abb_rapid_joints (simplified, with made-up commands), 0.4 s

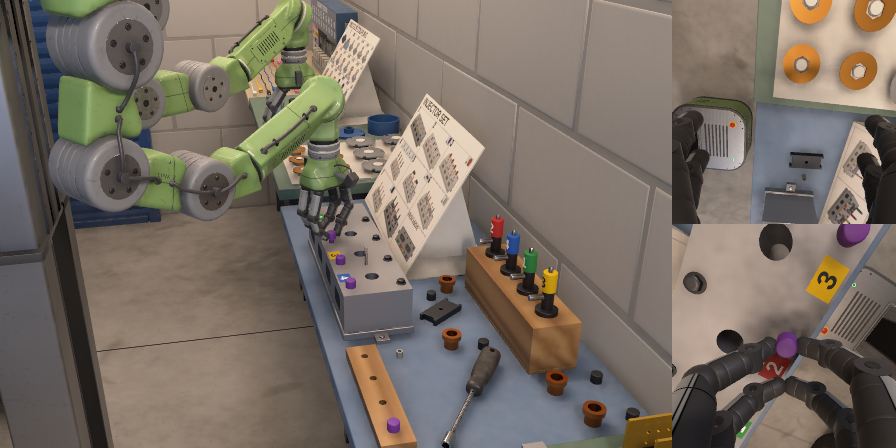R joints -38 -13 66 56 125 141 -46, 409 66 107, 0 1 -100, -87 -50 -1, 12, tips 18 -12 146, 18 16 146, -18 7 144, -18 -6 144. L joints 40 -8 83 41 112 158 -104, 415 482 199, 0 0 -100, 100 9 0, 126, tips 18 74 147, 18 -74 147, -18 -74 147, -18 74 147. Torso joints 736. Base. Camera 199 -1192 682, 16 90 -41, 98 -19 -2
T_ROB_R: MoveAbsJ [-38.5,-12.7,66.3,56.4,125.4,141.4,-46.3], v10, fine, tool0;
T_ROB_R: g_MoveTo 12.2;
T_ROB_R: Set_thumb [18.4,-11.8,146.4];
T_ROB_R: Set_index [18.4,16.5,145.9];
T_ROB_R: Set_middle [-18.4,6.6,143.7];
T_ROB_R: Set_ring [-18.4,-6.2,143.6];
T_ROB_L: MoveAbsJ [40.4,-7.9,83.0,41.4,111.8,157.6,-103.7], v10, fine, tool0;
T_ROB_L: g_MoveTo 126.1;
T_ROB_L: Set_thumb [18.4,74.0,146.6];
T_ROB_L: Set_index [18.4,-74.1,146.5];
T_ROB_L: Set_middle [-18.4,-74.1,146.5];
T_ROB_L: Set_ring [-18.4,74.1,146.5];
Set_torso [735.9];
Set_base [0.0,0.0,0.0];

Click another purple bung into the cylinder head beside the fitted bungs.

T_ROB_R: MoveAbsJ [-38.0,-13.0,66.4,56.6,125.6,141.2,-46.7], v10, fine, tool0;
T_ROB_R: g_MoveTo 0.0;
T_ROB_R: Set_thumb [18.4,7.8,136.4];
T_ROB_R: Set_index [18.4,-12.5,131.9];
T_ROB_R: Set_middle [-18.4,-13.0,132.7];
T_ROB_R: Set_ring [-18.4,13.3,132.6];
T_ROB_L: MoveAbsJ [40.4,-7.8,83.0,41.3,111.7,157.6,-103.7], v10, fine, tool0;
Set_base [-0.1,0.1,0.0];
